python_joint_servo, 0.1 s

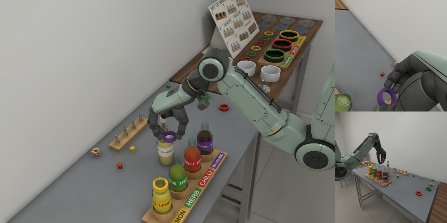R joints -18 0 132 6 -94 -7, 484 173 190, 1 1 -100, 89 46 2, 34, tips 20 27 149, 31 81 150, 9 81 150, -13 52 68. Torso joints 763. Base. Camera -27 702 810, 56 -58 -59, -75 -66 -6
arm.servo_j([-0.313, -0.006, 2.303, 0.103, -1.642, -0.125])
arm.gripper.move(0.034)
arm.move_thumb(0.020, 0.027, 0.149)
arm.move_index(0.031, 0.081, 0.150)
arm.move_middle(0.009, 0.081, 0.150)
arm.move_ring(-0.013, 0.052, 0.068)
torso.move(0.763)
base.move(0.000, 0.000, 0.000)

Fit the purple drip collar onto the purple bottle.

arm.servo_j([-0.181, -0.024, 2.394, 0.189, -1.748, -0.224])
arm.gripper.move(0.020)
arm.move_thumb(0.021, 0.041, 0.146)
arm.move_index(0.030, 0.073, 0.148)
arm.move_middle(0.008, 0.074, 0.148)
